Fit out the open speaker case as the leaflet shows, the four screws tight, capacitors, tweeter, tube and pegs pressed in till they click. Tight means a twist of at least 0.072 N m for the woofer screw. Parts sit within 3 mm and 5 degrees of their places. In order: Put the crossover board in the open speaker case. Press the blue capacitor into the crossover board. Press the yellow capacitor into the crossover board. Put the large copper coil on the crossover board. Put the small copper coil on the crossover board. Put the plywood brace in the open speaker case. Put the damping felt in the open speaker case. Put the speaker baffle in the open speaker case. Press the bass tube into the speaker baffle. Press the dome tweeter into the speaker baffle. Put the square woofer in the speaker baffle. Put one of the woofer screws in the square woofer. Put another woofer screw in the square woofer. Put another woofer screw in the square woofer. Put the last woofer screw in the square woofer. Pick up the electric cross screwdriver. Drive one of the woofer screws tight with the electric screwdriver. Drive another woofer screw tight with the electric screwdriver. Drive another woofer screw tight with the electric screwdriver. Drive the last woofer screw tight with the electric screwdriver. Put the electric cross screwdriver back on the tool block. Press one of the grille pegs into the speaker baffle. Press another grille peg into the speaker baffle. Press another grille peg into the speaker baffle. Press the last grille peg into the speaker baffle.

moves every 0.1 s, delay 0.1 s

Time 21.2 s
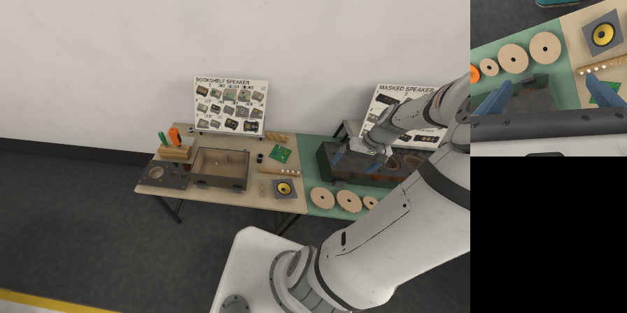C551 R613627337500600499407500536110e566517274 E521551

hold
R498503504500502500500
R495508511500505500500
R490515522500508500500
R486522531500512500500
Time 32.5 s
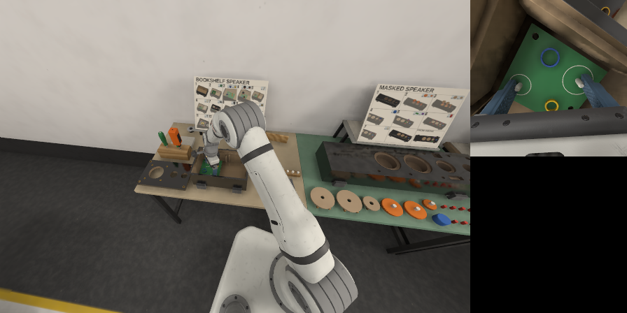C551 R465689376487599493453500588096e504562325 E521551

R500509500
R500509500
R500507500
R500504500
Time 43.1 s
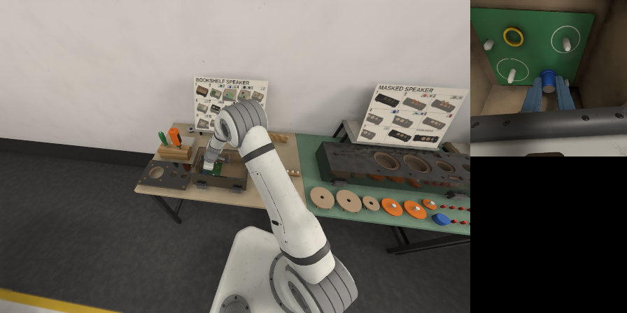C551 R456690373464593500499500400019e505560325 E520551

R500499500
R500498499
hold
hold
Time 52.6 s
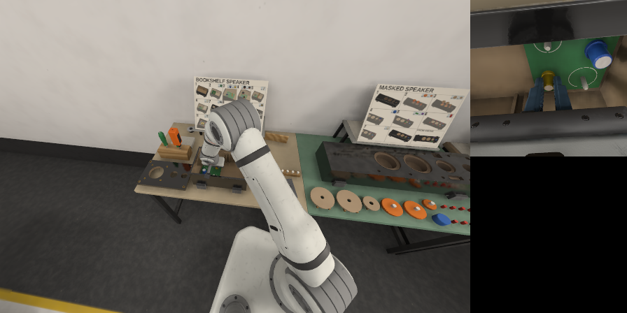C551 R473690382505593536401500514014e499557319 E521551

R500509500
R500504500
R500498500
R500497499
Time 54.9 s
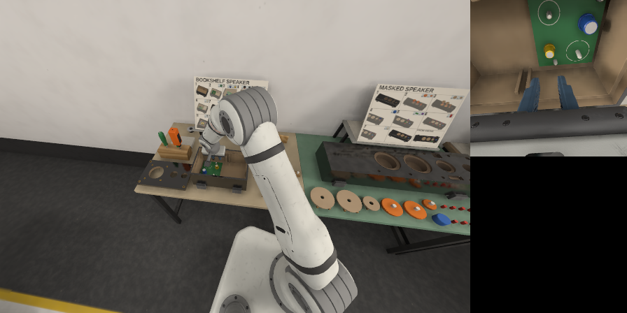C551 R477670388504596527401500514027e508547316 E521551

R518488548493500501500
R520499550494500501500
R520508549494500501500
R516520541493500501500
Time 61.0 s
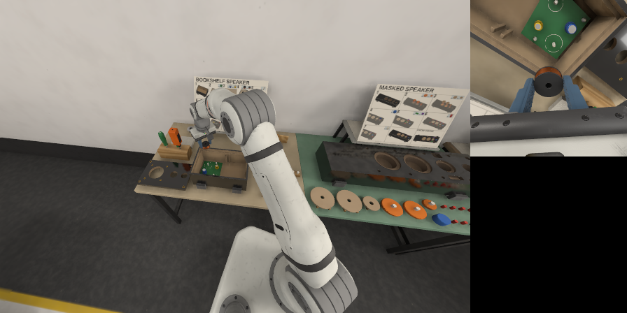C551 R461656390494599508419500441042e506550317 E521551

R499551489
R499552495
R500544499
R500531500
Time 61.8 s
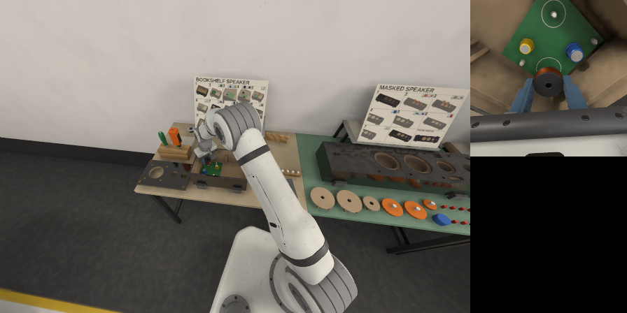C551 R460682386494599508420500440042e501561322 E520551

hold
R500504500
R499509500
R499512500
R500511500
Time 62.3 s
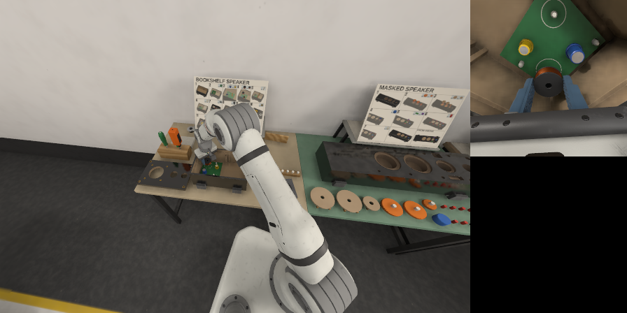C551 R460685386494599508420500440042e501563323 E521551

R501509499
R500509500
R500509500
R500509500
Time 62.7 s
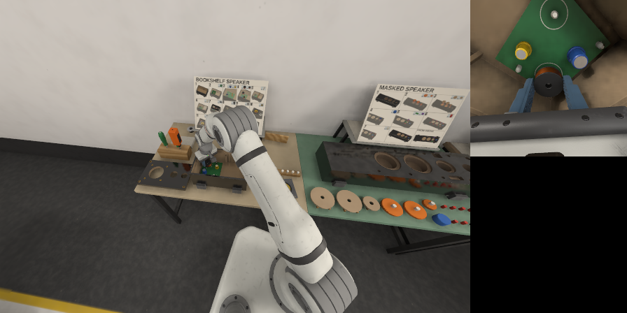C551 R460689386494599508420500440042e500565324 E520551

R500505500
hold
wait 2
R500500499500500500512
hold
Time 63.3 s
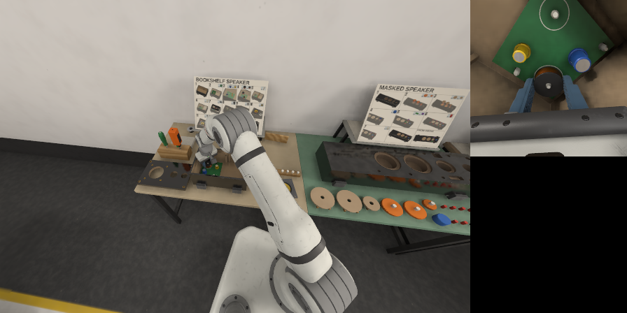C551 R460690386494599508420500440042e500566325 E521551

hold
hold
hold
hold
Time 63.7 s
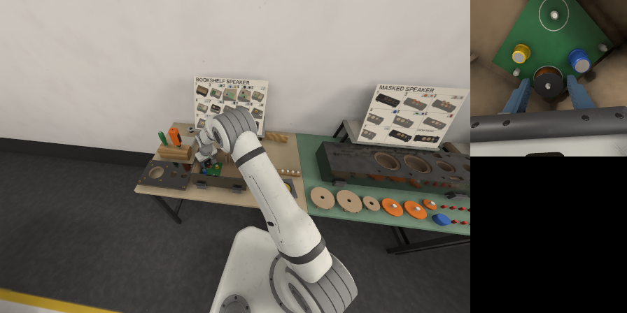C551 R460690386494599508420500440054e500566325 E521551

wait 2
R500491500
R500481500
R500467500
R501458500
R501452500
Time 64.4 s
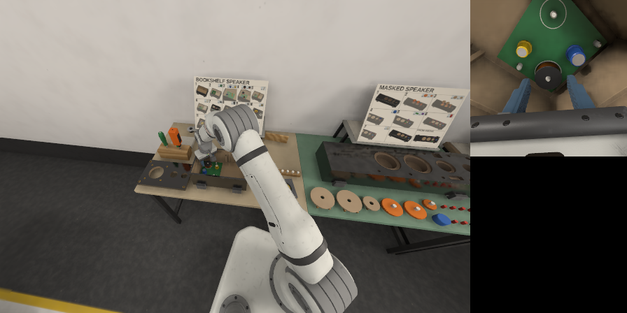C551 R460682386493599508420500440054e502559321 E521551

R501454500
R500463500
R499473500
R500486500
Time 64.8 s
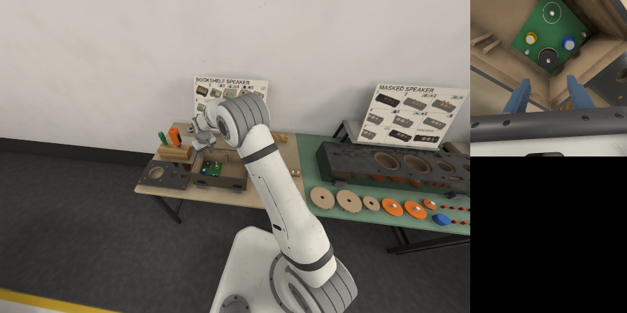C551 R460665386493599508420500440054e505551317 E521551

R500495499
hold
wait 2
B501500500
B507500500
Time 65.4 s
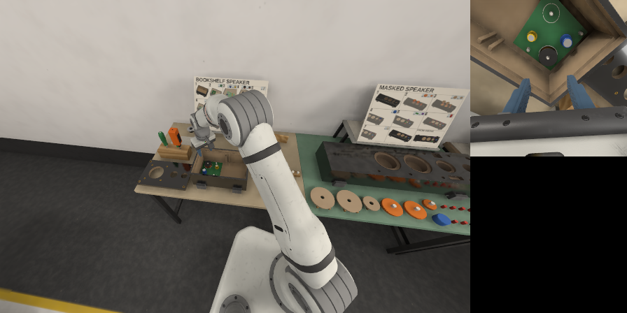C551 R460662386494599508420500440054e505550316 E521551

B517500500
B524500500
B524500500
B517500500
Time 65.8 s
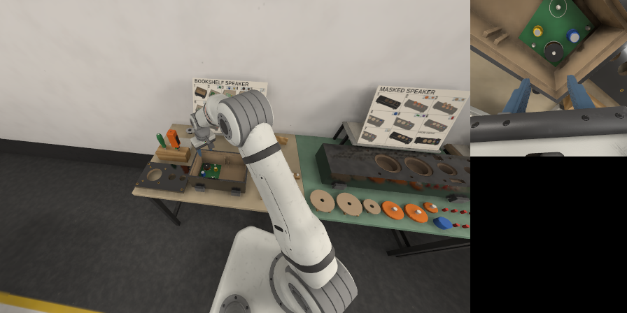C551 R460663385494599508420500440054e505550317 E520551

hold
hold
hold
R497502508500504500494
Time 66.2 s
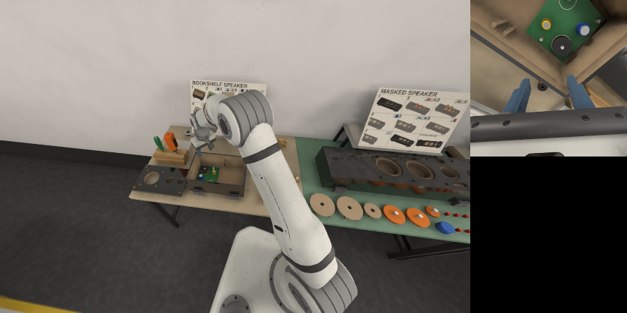C551 R460662386494599508420500440054e505550317 E521551

R493505517500509500500
R488508527500514500500
R485510532500517500500
R485512533500518500500
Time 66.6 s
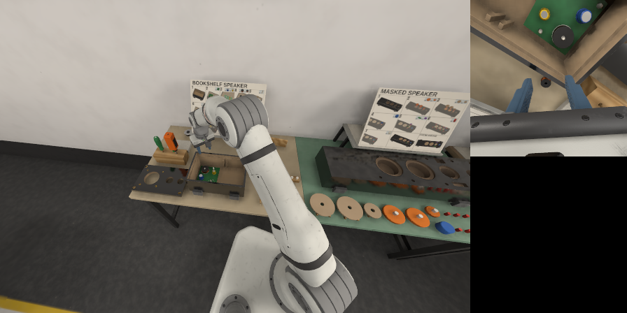C551 R456665395495599509411500454048e502559322 E521551

R486512530500518500500
R489512526500519501500
R490512523500519501500
R492512519501519500500
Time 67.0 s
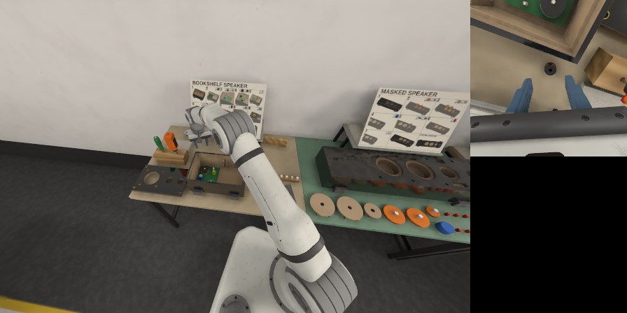C551 R452670405497600509403499476048e498574328 E521551

R493512515501518500500
R495512511501518500500
R497513508500518501500
R498514505500515500500
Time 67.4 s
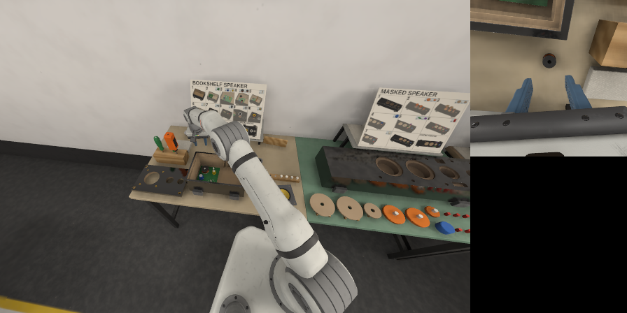C551 R449675411500599510400500501048e496585331 E521551

R499514502500510500500
R499509500500505500500
hold
R500500500
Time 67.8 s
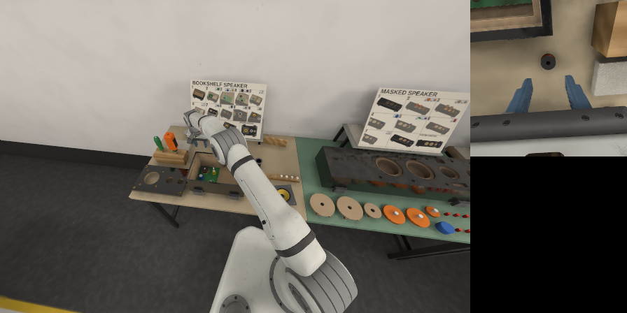C551 R449679412501600510401500514048e495589332 E521551

hold
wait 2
R500508500
R500517501
R500527501
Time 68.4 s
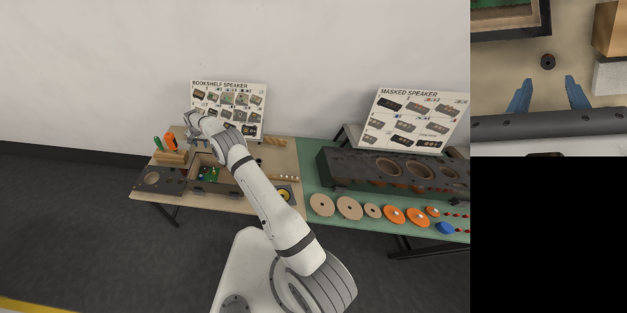C551 R449681412501600510401500514048e495591332 E521551

R500531501
R500533499
R500531500
R500524500
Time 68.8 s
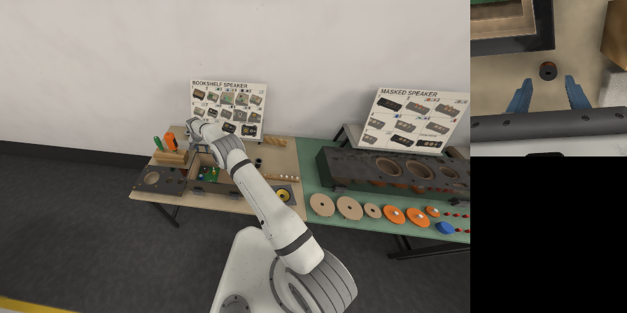C551 R449694412501600510401500514048e494600334 E521551

R500517500
R500509500
hold
hold
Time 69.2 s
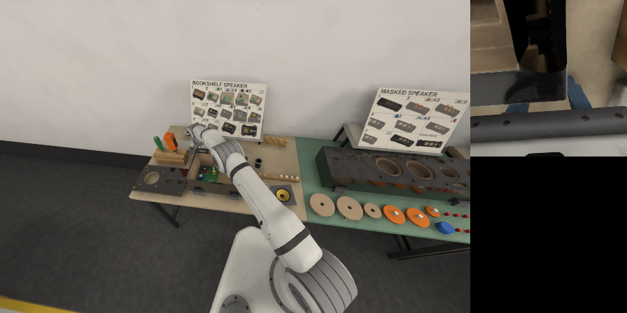C551 R449700412501600510401500514048e494604334 E521551

R500500500500500500460
R500500500500500500460
R500500500500500500460
R500499499500500500460
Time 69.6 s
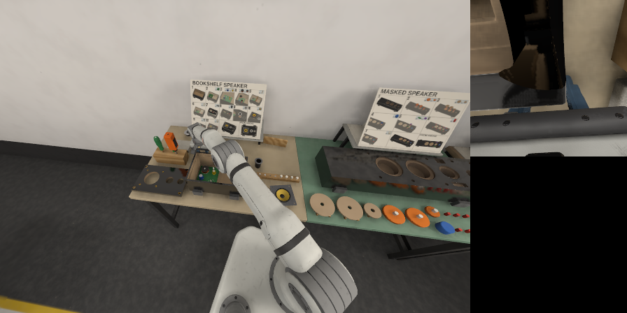C551 R449700412501600510401500514034e494604334 E521551

R500499499500500500466
hold
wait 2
R500490500
R500479500
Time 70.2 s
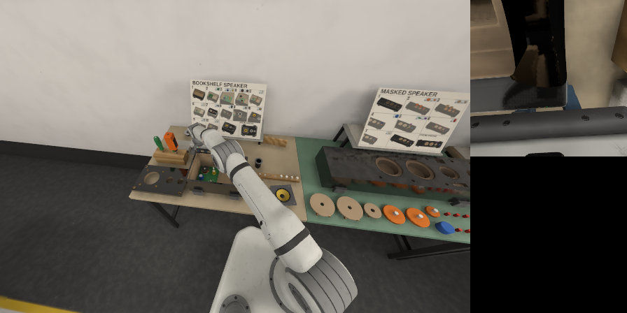C551 R449700412501600510401500514030e494603334 E521551

R500464500
R501456499
R501448499
R502447495
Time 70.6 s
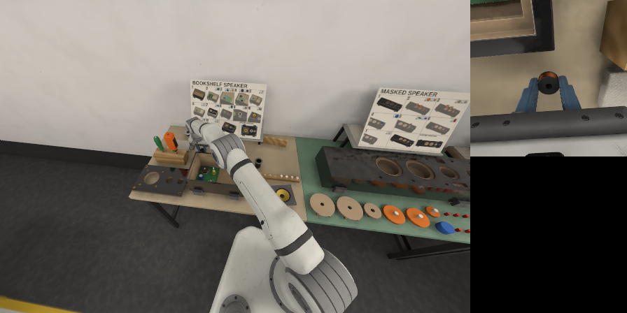C551 R449685412501599510401500514030e495591332 E521551

R505451485
R509458474
R513470461
R515482452
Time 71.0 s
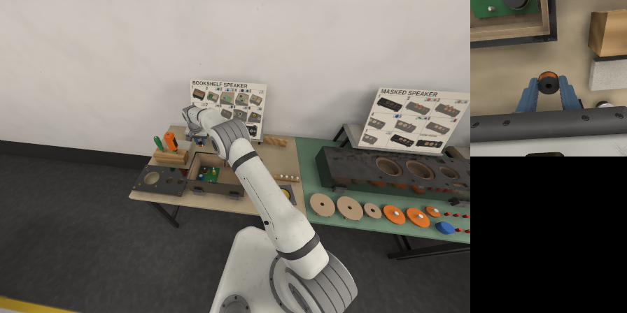C551 R451667405501599510401499514030e498569325 E521551

R517495447
R517502447
R518507447
R517510448
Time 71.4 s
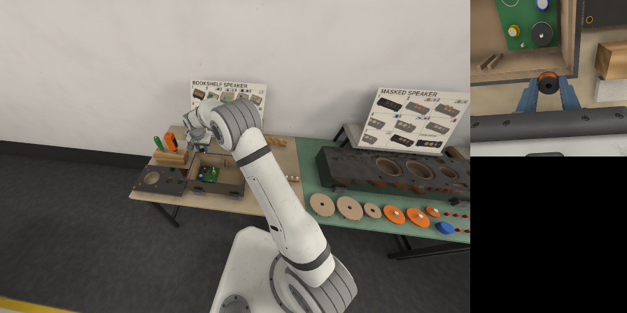C551 R458665384501599510401500514030e501551314 E521551

R516514448
R516519451
R514527458
R510533467
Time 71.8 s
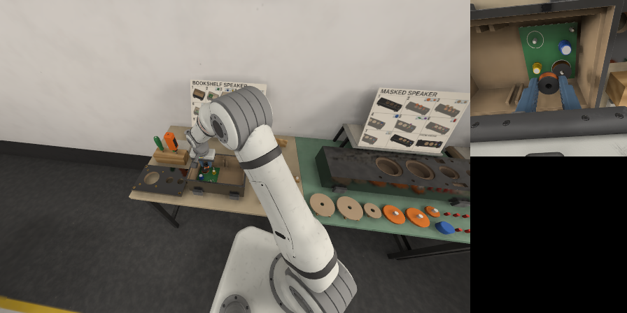C551 R464671364501599510401500514030e502544308 E521551

R506533480
R503526491
R501514498
R500505500
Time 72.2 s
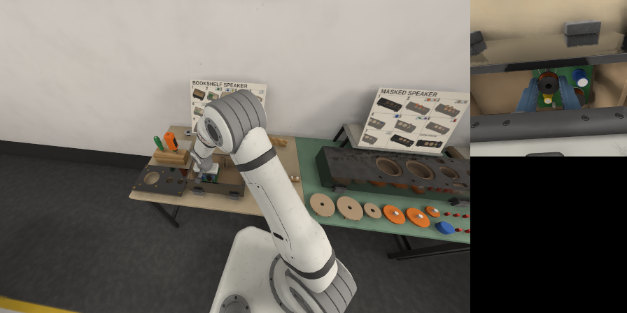C551 R467683356501600510401500514030e499548309 E521551

hold
hold
hold
R501504501
R501509501
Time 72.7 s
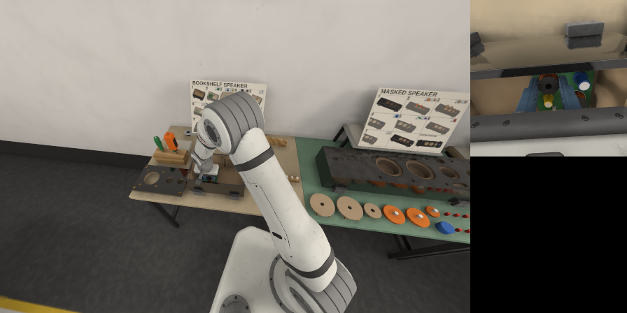C551 R467684357501599510401500514030e499548310 E521551

R501512501
R500511500
R500510500
R500509500
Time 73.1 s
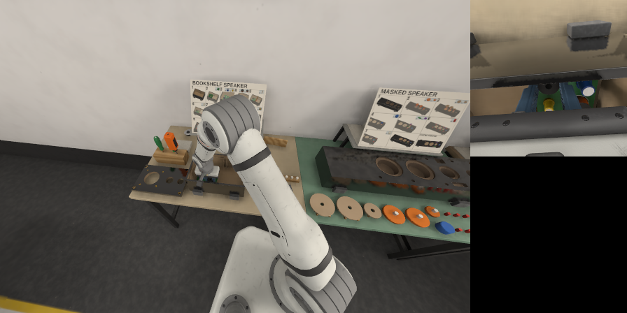C551 R467689357501599510401500514030e498551312 E521551

R500509500
R500509500
R500506500
hold
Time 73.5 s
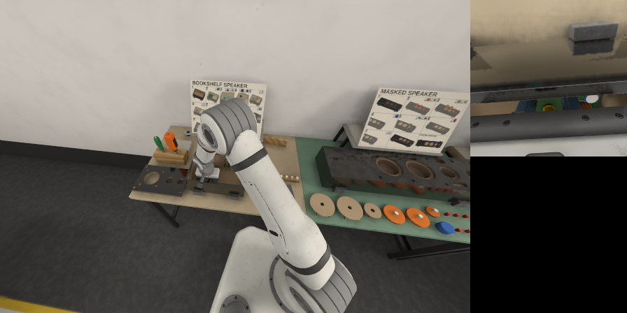C551 R467692357501599510401500514030e497553313 E521551

hold
R500502500500500500512
hold
R500501500
hold
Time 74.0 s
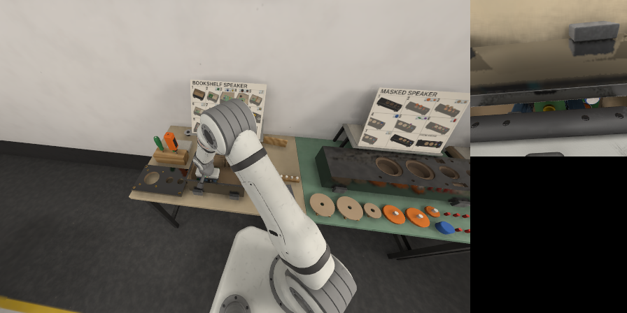C551 R467692357502600510401500514042e497554313 E521551

hold
hold
R500490500
R501478500500499500486
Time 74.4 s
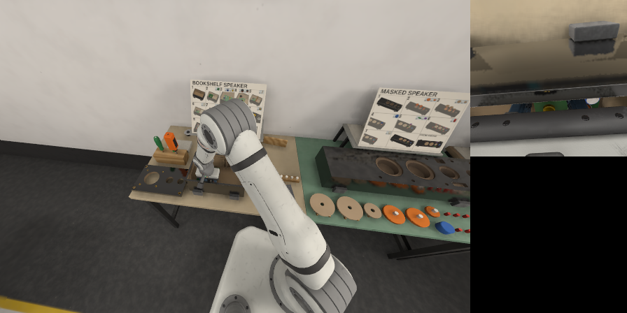C551 R467691357502600510401500514042e497553313 E520551

R503462501500494500500
R507454502499488500500
R516451506499484500500
R526455510499482500500
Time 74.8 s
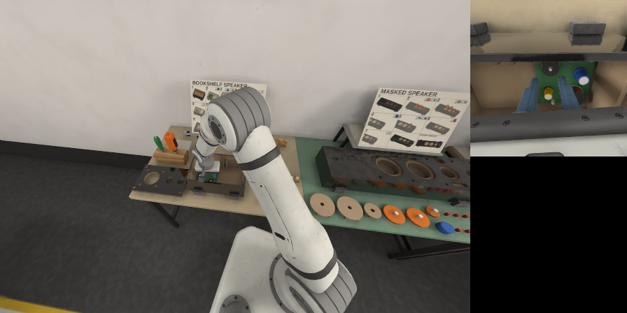C551 R470674358500600509400500500028e505542307 E520551

R538465516499481500500
R546477519498481499500
R552490522498483499500
R553497523499484499500
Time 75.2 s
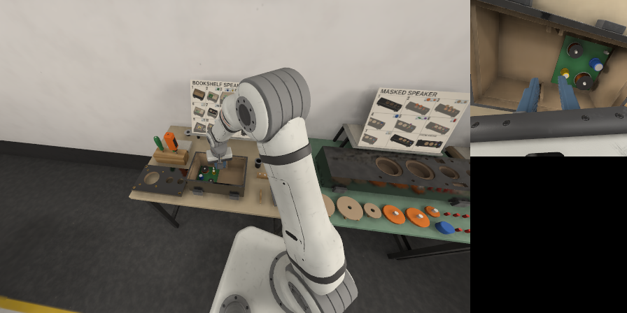C551 R487664365498600507403499475028e517535306 E520551

R554502523500485499500
R554503523500486499500
R553504524499486499500
R552504525499485499500
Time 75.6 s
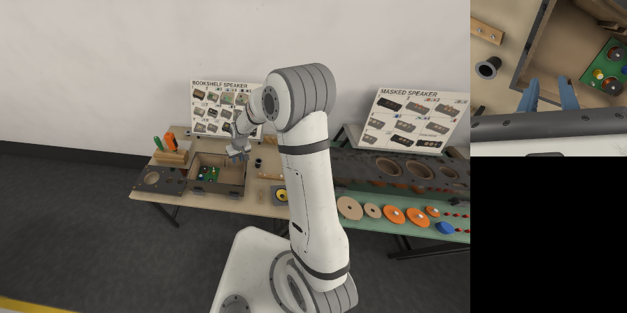C551 R509665375497600505410499456028e528536312 E521551

R551505527499485498500
R550504530500486498500
R548505532500486499500
R547504535500485499500
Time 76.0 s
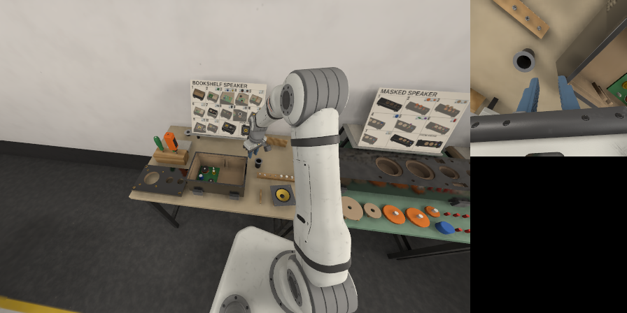C551 R529667386497600504421500438028e539541319 E521551

R545504537499485498500
R543504539499486498500
R541504541500486499500
R540504542500486499500
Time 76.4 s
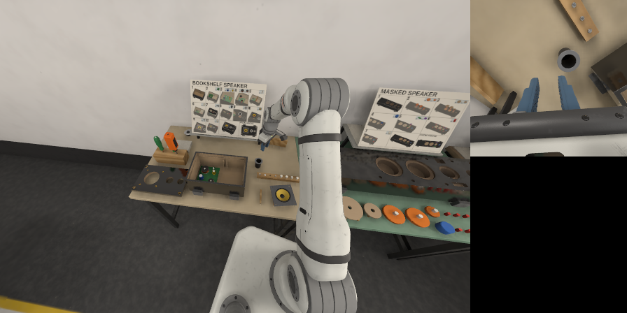C551 R546668402497600502436500424028e548550328 E521551

R539504543500487499500
R538505543500488499500
R539506543500488499500
R538508542500487499500
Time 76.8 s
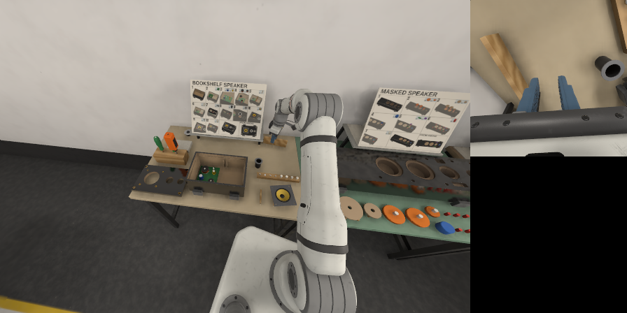C551 R562670419498600500450499413028e556566338 E521551

R535514540500486498500
R530519535501485498500
R520522523501486499500
R510521511501490499500
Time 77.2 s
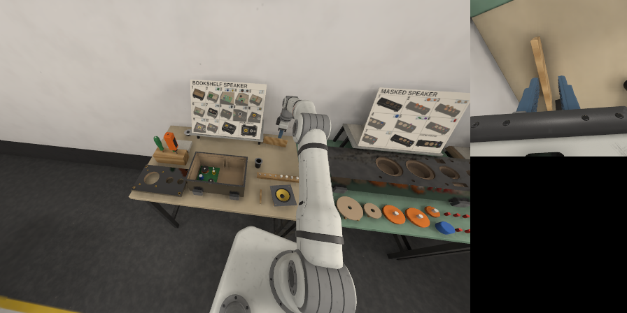C551 R574677432499600500469500405028e562588345 E521551

R502514503500495499500
hold
hold
R500499500501500500500
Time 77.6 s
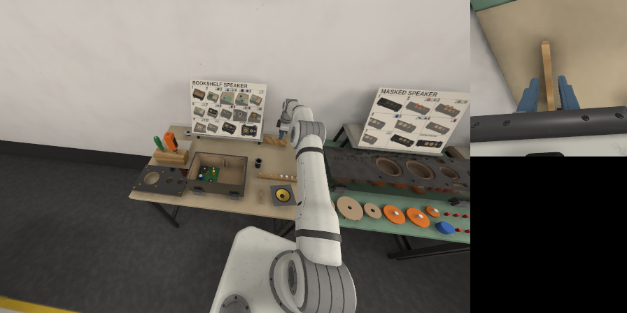C551 R574681433500600500473500404028e562592346 E521551

hold
hold
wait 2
R501510499
R502519499
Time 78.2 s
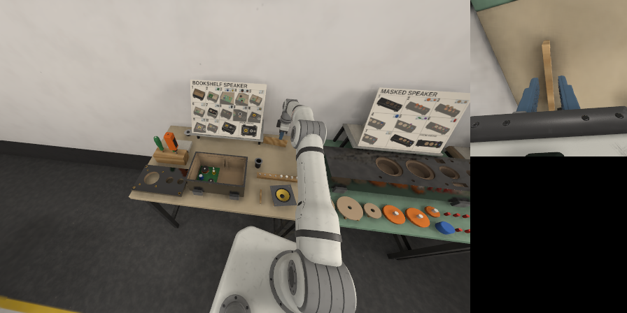C551 R574681434500600500473500404028e562592346 E521551

R501523499
R500517500
R500510500
hold
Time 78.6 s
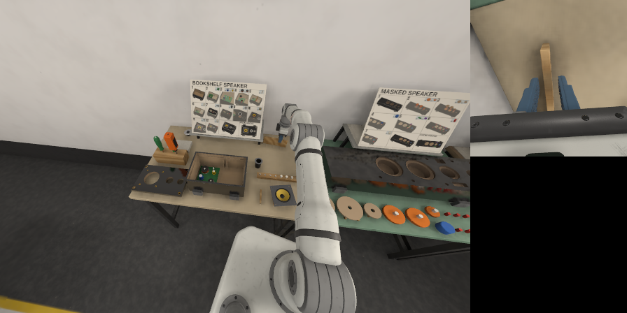C551 R575689433500600500473500404028e562597347 E521551

hold
R500500499500500500472
hold
hold
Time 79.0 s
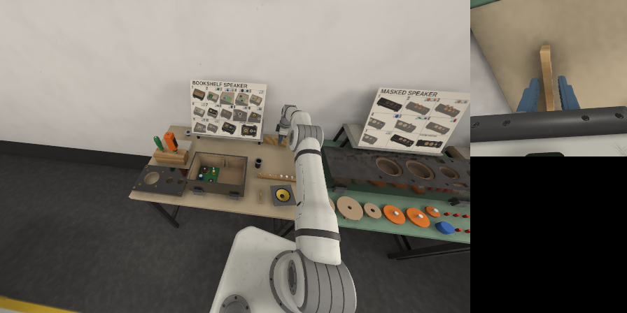C551 R575690433500600500473500404026e562597347 E521551

R500499500
hold
hold
hold
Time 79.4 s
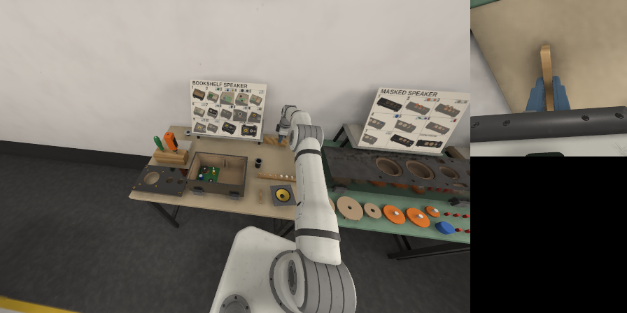C551 R575690433500600500473500404011e562597347 E521551

hold
R500489499500502500500
R499478497500504500500
R497465487500508500500
R495462473500511500500
R492464460500512500500
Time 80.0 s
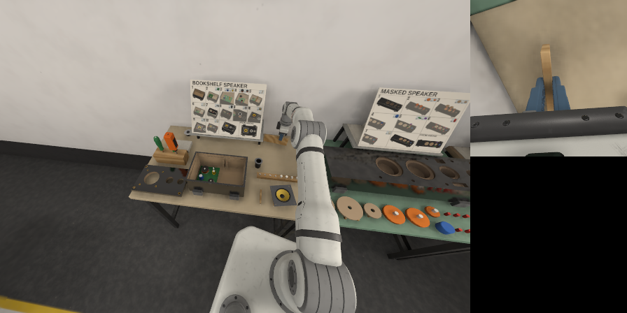C551 R574681430500600500466500406011e562582343 E521551

R490472450499512501500
R489481445499510501500
R489485443499509500500
R489488442499509500500
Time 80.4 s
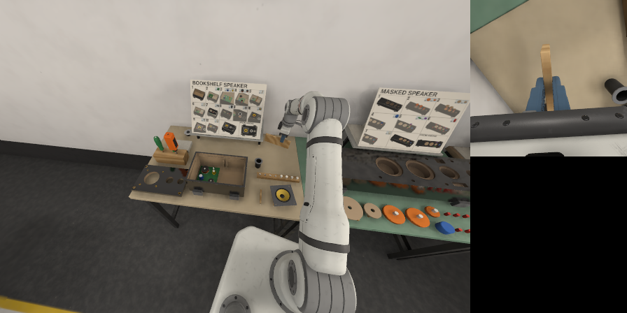C551 R571670410500600501451501413011e559556332 E521551

R489489442499510500500
R489490442499511501500
R487489443500511501500
R483488445500511500500
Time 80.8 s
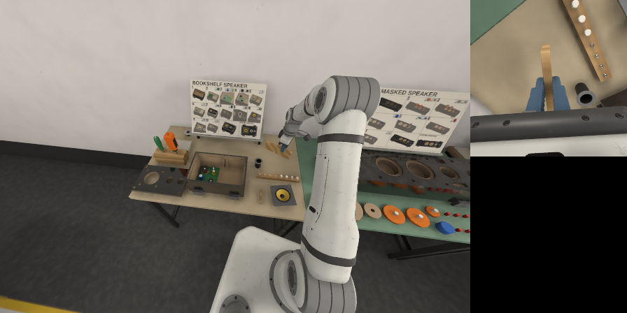C551 R566666387500600500439500420011e557540318 E521551

R477488447499512500500
R469487453499513500500
R461487459499513501500
R453487468500513501500
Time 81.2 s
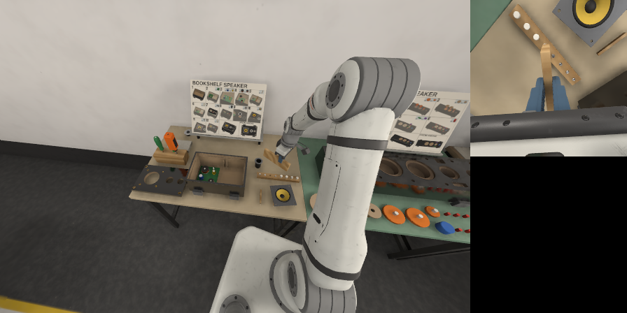C551 R556661367500600501427501432011e550529305 E520551

R448487477500512501500
R444488487499512501500
R442488494499511501500
R440489498500511501500
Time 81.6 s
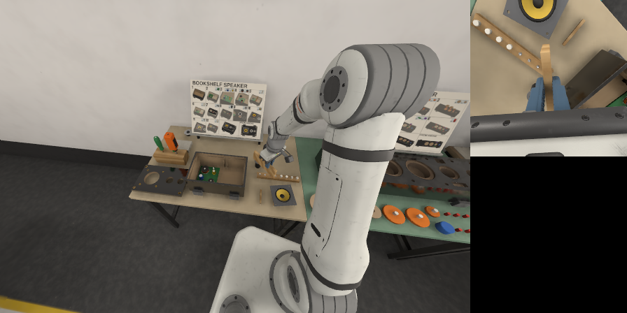C551 R535656358500600500416500446011e541525299 E521551

R440489499500510501500
R440489499500510501500
R440490500500510501500
R440494500500510501500
